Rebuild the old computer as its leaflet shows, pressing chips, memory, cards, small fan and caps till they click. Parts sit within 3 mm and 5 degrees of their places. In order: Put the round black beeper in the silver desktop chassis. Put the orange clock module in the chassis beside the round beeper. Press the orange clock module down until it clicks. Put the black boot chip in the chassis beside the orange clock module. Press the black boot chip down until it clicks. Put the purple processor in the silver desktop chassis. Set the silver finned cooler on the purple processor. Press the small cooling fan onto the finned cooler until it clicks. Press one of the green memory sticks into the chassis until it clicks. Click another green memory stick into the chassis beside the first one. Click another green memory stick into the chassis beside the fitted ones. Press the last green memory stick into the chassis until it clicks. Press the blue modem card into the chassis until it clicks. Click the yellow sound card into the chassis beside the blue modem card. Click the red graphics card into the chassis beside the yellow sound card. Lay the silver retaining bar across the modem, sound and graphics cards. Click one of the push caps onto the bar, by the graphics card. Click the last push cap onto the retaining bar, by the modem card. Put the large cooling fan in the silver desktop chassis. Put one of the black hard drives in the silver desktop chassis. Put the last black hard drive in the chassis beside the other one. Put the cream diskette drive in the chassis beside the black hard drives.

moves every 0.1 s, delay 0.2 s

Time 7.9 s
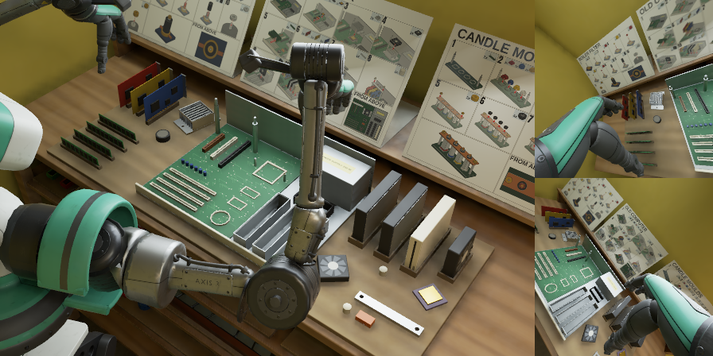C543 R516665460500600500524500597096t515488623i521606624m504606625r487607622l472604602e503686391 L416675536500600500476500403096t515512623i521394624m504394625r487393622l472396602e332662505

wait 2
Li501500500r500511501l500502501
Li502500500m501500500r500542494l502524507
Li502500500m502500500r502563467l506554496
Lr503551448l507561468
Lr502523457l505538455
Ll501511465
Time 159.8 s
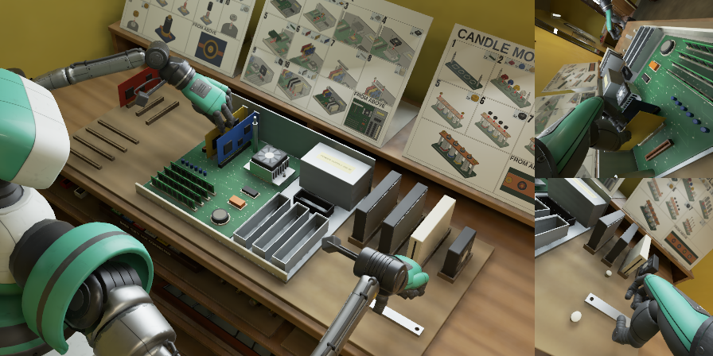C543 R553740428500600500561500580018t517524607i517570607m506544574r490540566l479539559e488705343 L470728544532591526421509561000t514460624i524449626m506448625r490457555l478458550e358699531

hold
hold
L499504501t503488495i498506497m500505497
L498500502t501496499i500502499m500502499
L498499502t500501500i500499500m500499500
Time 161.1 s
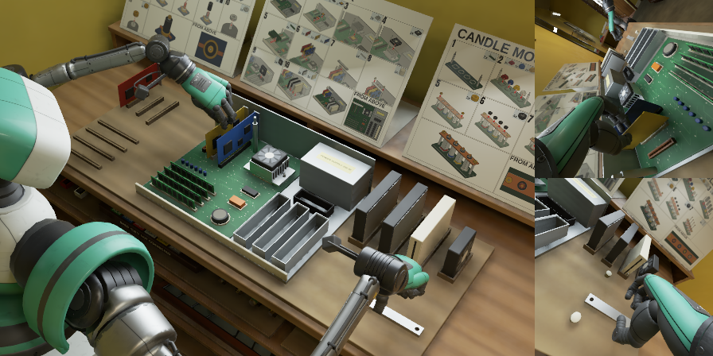C543 R553741428500600500561500580018t517524607i517570607m506544574r490540566l479539559e488705343 L470724545530592525421509561010t514465624i523439626m506441625r490458557l478460552e358697531

L465478531500500502500r500500502l501501504
L459486537500500502500r500500502l500499503
L458490539500500502500t500503500i500498500m501498500r500500502l501500502e479495501
L458493539501500502500r500500502l500500501e481493501
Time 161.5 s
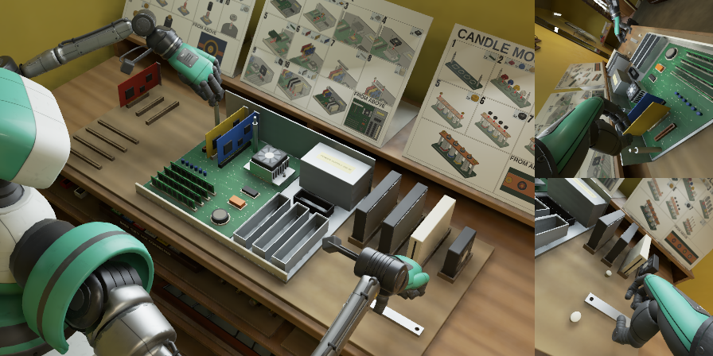C543 R553741428500600500561500580018t517524607i517570607m506544574r490540566l479539559e488705343 L461712553529592526421508561010t515465624i523440625m506440626r490460563l478461558e354692532

L458494538501500503500t500503500r500500502
L458497538m500499500
L457499539500500503500
L457502539
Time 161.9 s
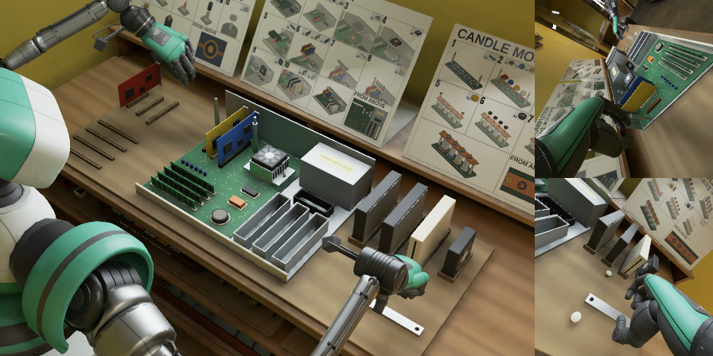C543 R553741428500600500561500580018t517524607i517570607m506544574r490540566l479539559e488705343 L446709566527592526421506561014t515468624i523438625m507438626r490460565l479461559e346690532

L458504538501500502500
L458508538501500502500e496495500
L459512537501500503500
L463521534
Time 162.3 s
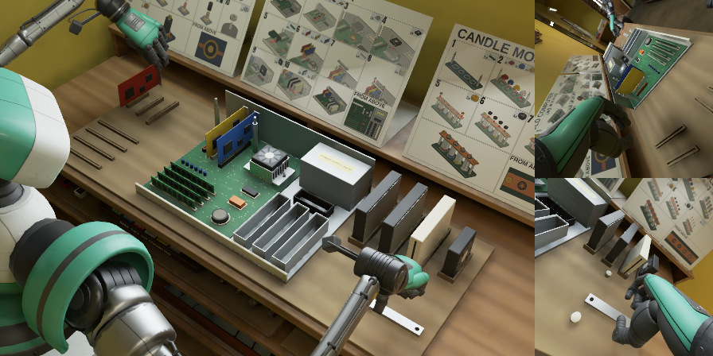C543 R553741428500600500561500580018t517524607i517570607m506544574r490540566l479539559e488705343 L426710584525593527421503561016t515469624i523438625m506438626r490460566l478461560e342690532

L470531527501499502500
L482537516
L493536506
L499528500
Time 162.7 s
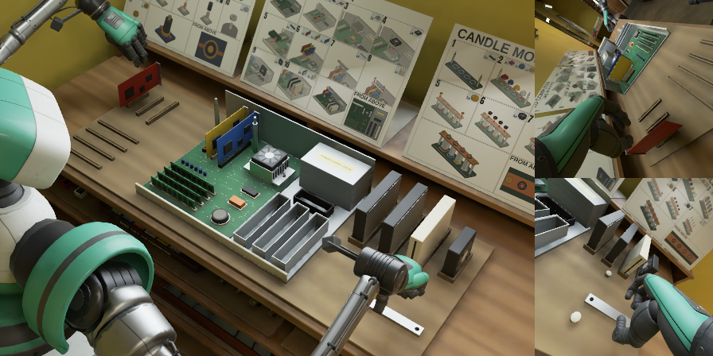C543 R553741428500600500561500580018t517524607i517570607m506544574r490540566l479539559e488705343 L411718597522594527421501561016t515469624i523438625m506438626r490460566l478461560e343690532

L500519500
L500509500500500500500
L500504500
L500501500
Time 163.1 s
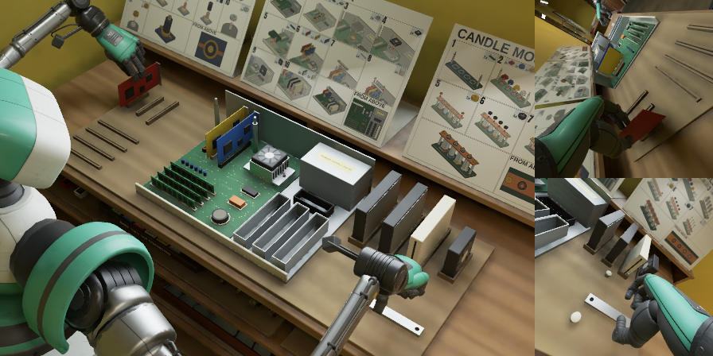C543 R553741428500600500561500580018t517524607i517570607m506544574r490540566l479539559e488705343 L409730599521594528421500561016t515469624i523438625m506438626r490460566l478461560e341695532

hold
hold
Lt500498500i500503500m500503500
Lt500496500i500505500m500506500
Lt500496500i500505500
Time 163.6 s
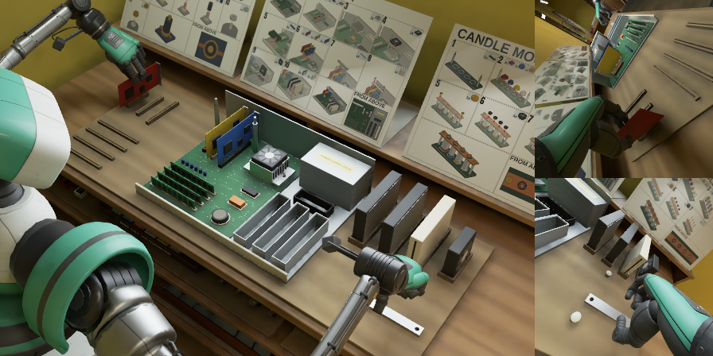C543 R553741428500600500561500580018t517524607i517570607m506544574r490540566l479539559e488705343 L409731599521594528421500561016t515469624i523438625m506438626r490460566l478461560e342696532

Lt500496501i500505500m500506500
Lt500496501i500505500m500506500
Lt500496500i500505500m500506500
Lt500493500i500505500
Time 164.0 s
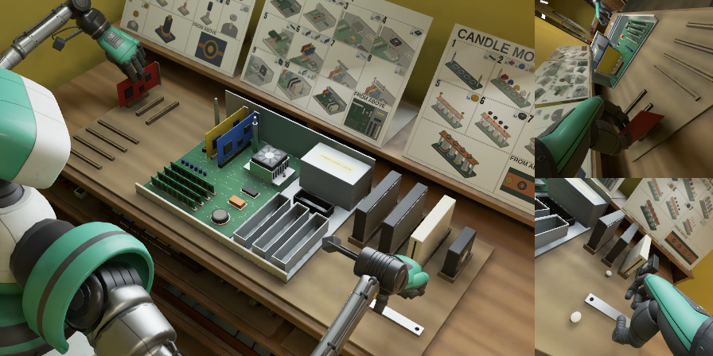C543 R553741428500600500561500580018t517524607i517570607m506544574r490540566l479539559e488705343 L409731599521594528421500561007t515465624i523443626m507443626r490460566l478461560e342696532

L500498499t500494498i500502499m500503498
L501495499t501488495i499504497m499505496r500499498l501499498
L501487499t502483493i498508496m499509495r500500497
L502478498t502482493i498507496r500500497l501500497
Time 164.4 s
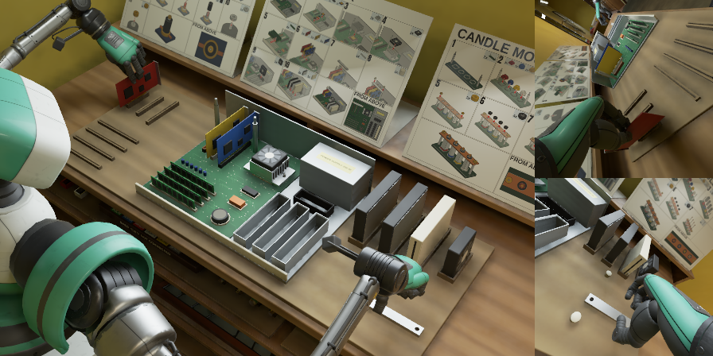C543 R553741428500600500561500580018t517524607i517570607m506544574r490540566l479539559e488705343 L409731599521594528421500561000t515462626i524448626m507448626r490460566l478461560e341696532

L511472489i498508497r500500497l501500497e497489499
L522470478501500499500r500500497e493490500
L530470470502500499500m498509495r500500497l500500498
L533470467502500499500r500500497l500500498
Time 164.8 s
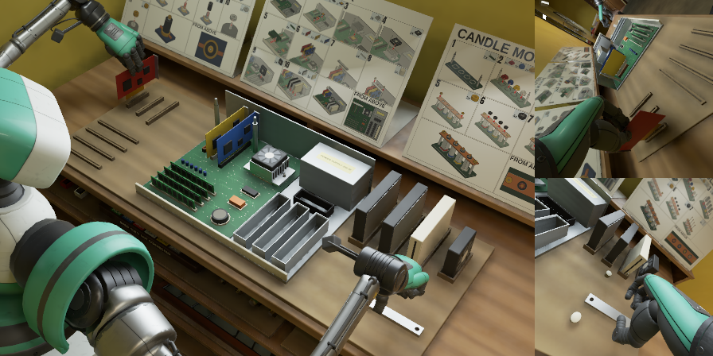C543 R553741428500600500561500580018t517524607i517570607m506544574r490540566l479539559e488705343 L411723597521594528421500561000t515460624i524448625m507449626r490460562l479461556e341693532

L535469466502500498500
L536470465r500499497l500499498
L536472465501501498500
L537472465502501498500e513488501
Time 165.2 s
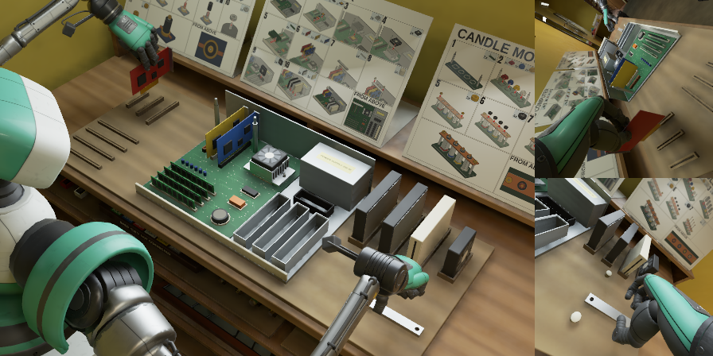C543 R553741428500600500561500579018t517524607i517570607m506544574r490540566l479539559e488705343 L424711585523592531421499561000t515460624i524448625m506449625r490460559l479460554e340690532

L537472465502500498500i498508496r499499499l500499499
L537473464
L537475463501500498500
L538477463502500498500r500498499l500499499
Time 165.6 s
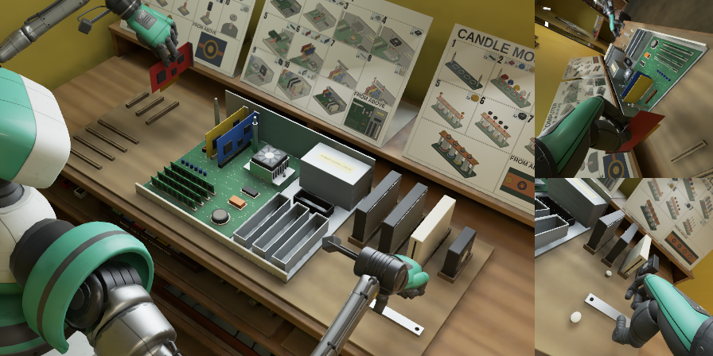C543 R553741428500600500561500580018t517524607i517570607m506544574r490540566l479539559e488705343 L439700571525591533421500561000t515460624i524448625m506449625r490459557l479459552e345686532

L538480463502500498500e522488497
L537488464502500498500e522489497
L526511474e510502499
L514537486501500499500e499517502
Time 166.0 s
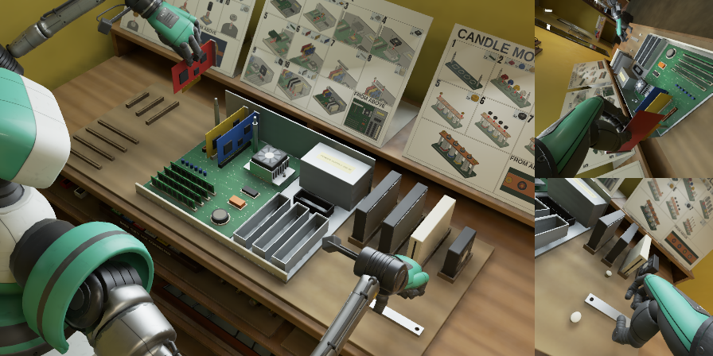C543 R553741428500600500561500580018t517524607i517570607m506544574r490540566l479539559e488705343 L453692558526590534421500561000t515460624i524448625m506449625r490458556l478458551e354682532

L504553496e489524503
L500556499e489524503
L498549500
L499540499
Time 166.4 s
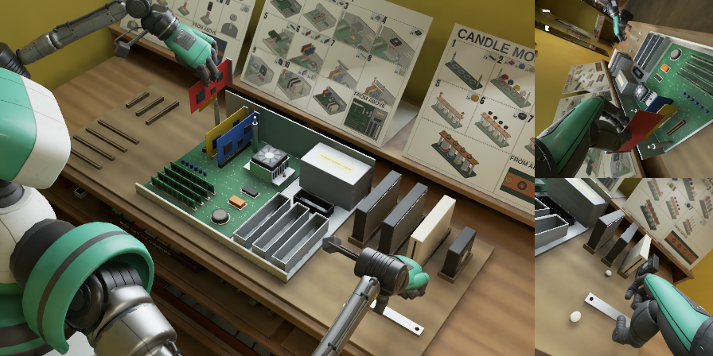C543 R553741428500600500561500580018t517524607i517570607m506544574r490540566l479539559e488705343 L462702549527589536421500561000t515460624i524448625m506449625r490457556l478458551e355686532

L500528499
L500519499
L499510500
L499504500
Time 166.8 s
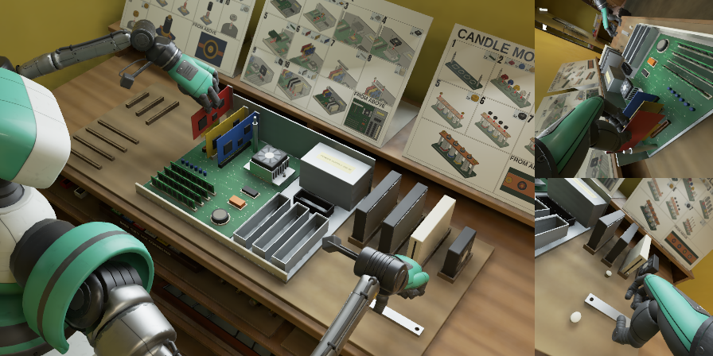C543 R553741428500600500561500579018t517524607i517570607m506544574r490540566l479539559e488705343 L462719549528589536421500561000t515460624i524448625m506449625r490457556l478458551e352693532

hold
hold
L500500500
hold
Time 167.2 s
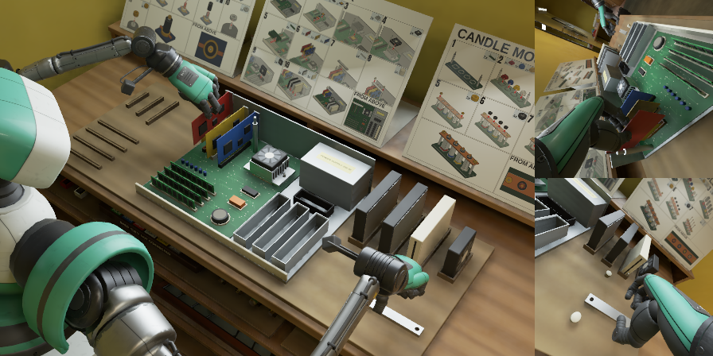C543 R553741428500600500561500579018t517524607i517570607m506544574r490540566l479539559e488705343 L462722549528589536421500561000t515460624i524448625m506449625r490457556l478458551e351695532

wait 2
L499499500500502499500
L499500500500504497500
L499502500500505496500
L499502500499505496500
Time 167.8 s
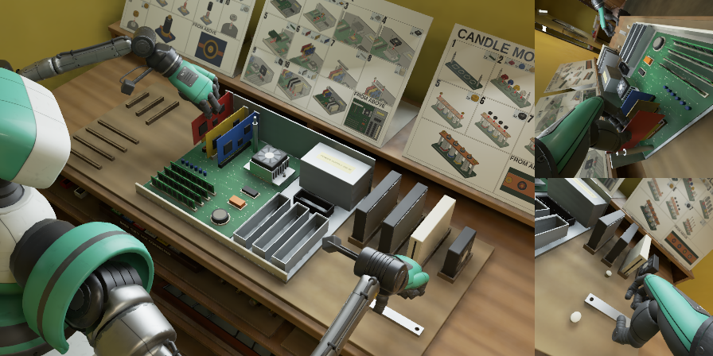C543 R553741428500600500561500580018t517524607i517570607m506544574r490540566l479539559e488705343 L462722549529589535422501562000t515460624i524448625m506449625r490457556l478458551e351695532

L500502500
L501503499
L502505498
L502505498
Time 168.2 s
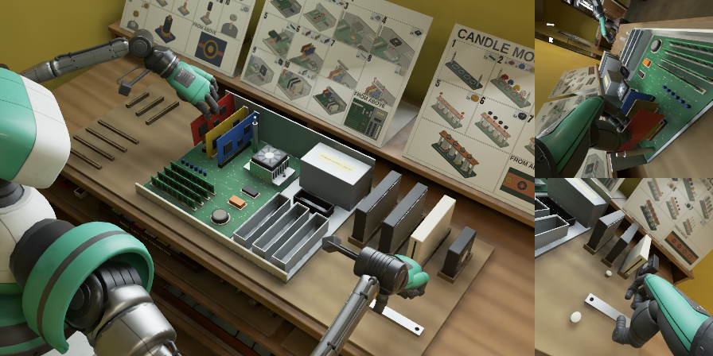C543 R553741428500600500561500580018t517524607i517570607m506544574r490540566l479539559e488705343 L462723549535588533425505566000t515460624i524448625m506449625r490457556l478458551e350697532

L500505498
L498503497
L497502497
L499503499499501501500
